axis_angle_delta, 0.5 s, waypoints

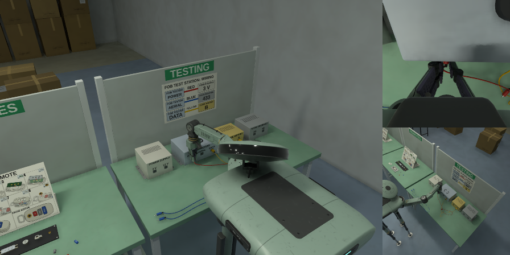R 850 -163 866, -1 1 -100, 2 -100 -1, 12. Base. Camera -445 599 1966, 75 -43 -50, -51 -86 -2

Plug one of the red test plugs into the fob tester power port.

position: 1.5 -0.1 0.1; rotation: -0.38 -0.76 -0.53 0.9; gripper: 0.7
base: 0.0 0.0 0.0
